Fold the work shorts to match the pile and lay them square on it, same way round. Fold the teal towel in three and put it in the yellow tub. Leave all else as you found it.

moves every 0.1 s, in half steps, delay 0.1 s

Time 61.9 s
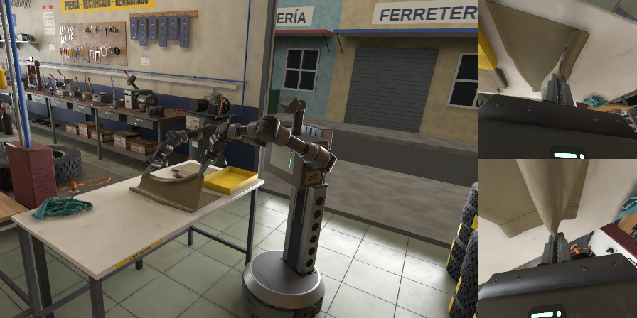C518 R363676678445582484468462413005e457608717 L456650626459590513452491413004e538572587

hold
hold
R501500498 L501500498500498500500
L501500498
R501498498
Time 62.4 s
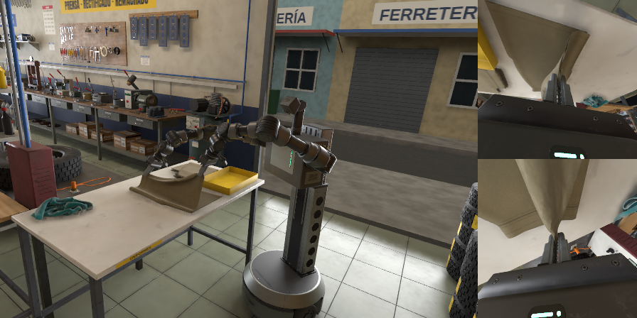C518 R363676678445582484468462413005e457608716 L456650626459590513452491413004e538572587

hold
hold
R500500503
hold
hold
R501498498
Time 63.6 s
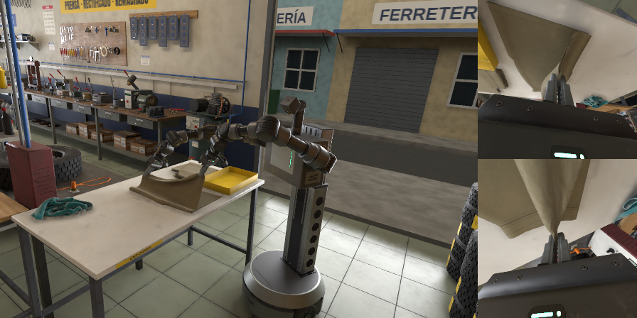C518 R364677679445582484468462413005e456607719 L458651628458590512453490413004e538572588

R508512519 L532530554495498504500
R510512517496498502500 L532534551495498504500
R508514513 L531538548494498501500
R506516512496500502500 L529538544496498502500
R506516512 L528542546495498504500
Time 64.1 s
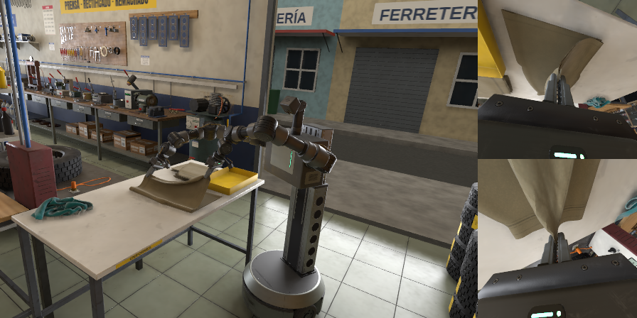C518 R366680682444581481470459414005e456608727 L464659640456589508454485412004e535574595

R506518512496498502500 L526544542495498504500
R504518508 L526550542493498502500
R504520508 L524554538495498504500
R502518507498498503500 L520558533495496504500
R504520505 L516558525495496504500e478548526
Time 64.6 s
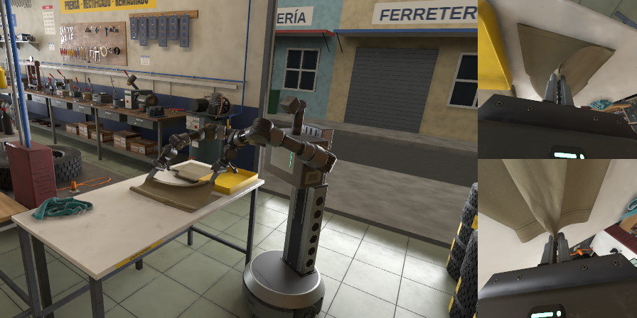C518 R367685685444580479471457415005e456611732 L470671650453588503456480412004e531580603

R504520505496498502500 L514560521e475564516
R502520504 L513562520496498502500e476574509
R500518503 L509562514e480566510
R502516501499500502500 L507556510496498502500e483562512
R502512501 L505546506e488552506
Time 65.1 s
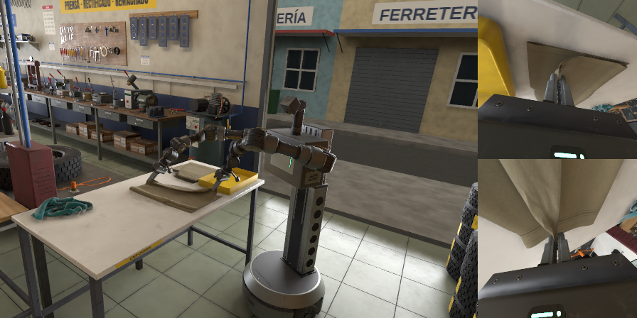C518 R367689686443579477472455415005e456613734 L473685655452588499459477412004e526594606

R500510503 L505534504e492544501
L502518501e496524499
R500502500 L501508498
hold
hold
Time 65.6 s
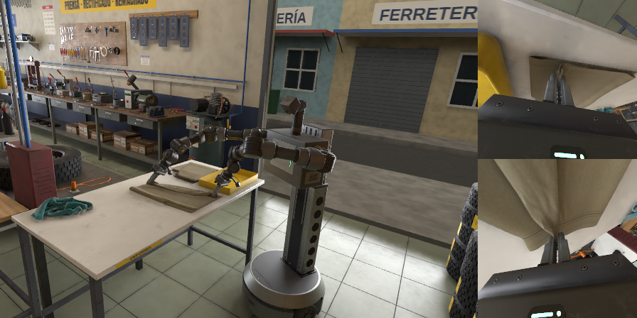C518 R367691686442579477472455415005e456614735 L473691656451587498459475412004e524600606

hold
R498500499500500500511 L500500500500500500512
hold
hold
hold
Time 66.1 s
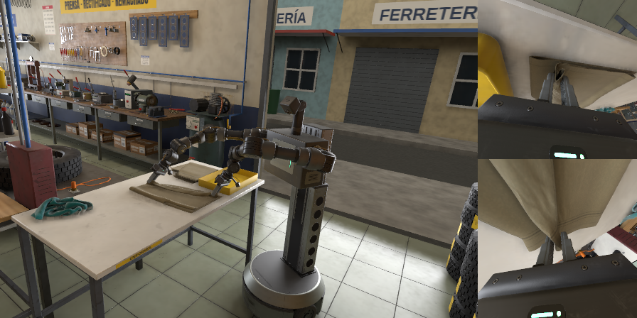C518 R367691686442579477472455415016e456614734 L473691656451587498459475412016e524600606

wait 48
R502500501501500498505 L502500501500500500504
R505500504505502496500 L503500502
R507498508509506494514 L505500506503502500512
R507498510513508492500 L507498510504502498500
R508498513516510489509 L509498512504502498508
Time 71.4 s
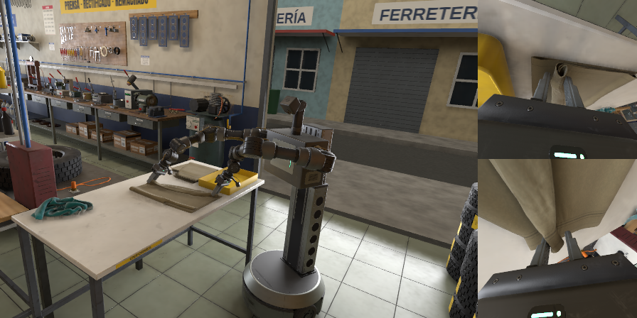C518 R368691688444581483468460414030e456613732 L474691657452587500458477412028e524600606

R510498513518508489500 L508498513504502498500
R509498514518510489507 L508498513504502498507
R509498512517508490500 L509498512505502496500
R508498509513508492504 L507498510504502498503
R507498508510506493500 L505500506502502497500
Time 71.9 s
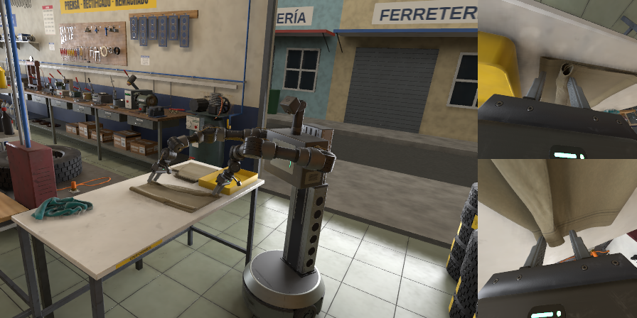C518 R370691690450587497460474412050e456612721 L476691659453588503457480412046e525601606

R505498506506504495500 L504500505501502498500
hold
hold
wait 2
R500500500503502500500 L500500500505502496500
R502502501504502498503 L500498500510506493503
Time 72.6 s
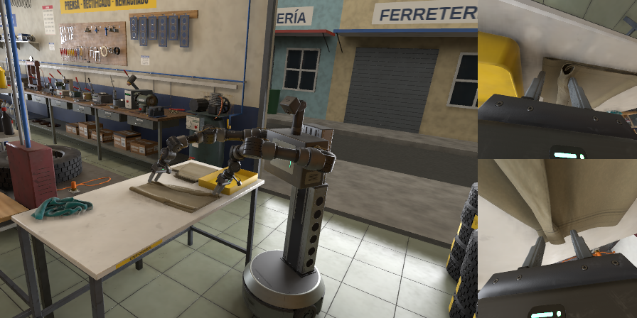C518 R370690691452588501458478412050e456612718 L476691660454589504456481412046e525601605

R503504500508504496500 L500498497518510489500
R506504499509504494506 L501496496522512487505
R510504497509506494500 L500496497526514485500
R511502498509506494500 L500496500528514483500
R511502498509506494500 L502496501528514483500
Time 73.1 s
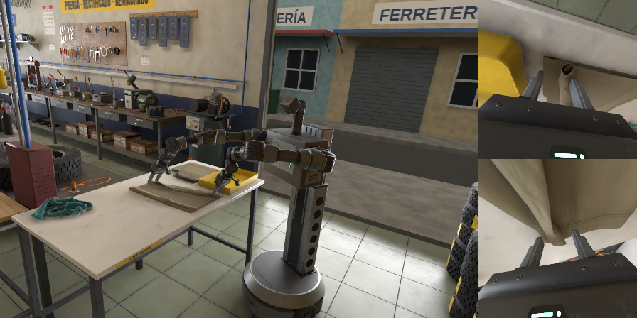C518 R372691691456589508454485412056e458615709 L476690660464591522447500415051e527604592

R511502498510506493506 L503494502526514485507
R512502497510504493500 L505494504525514484500
R516500495509504494506 L505492504525516484509
R516498495508504496500 L505492506526516485500
R520500497508506496506 L505490506526514485509
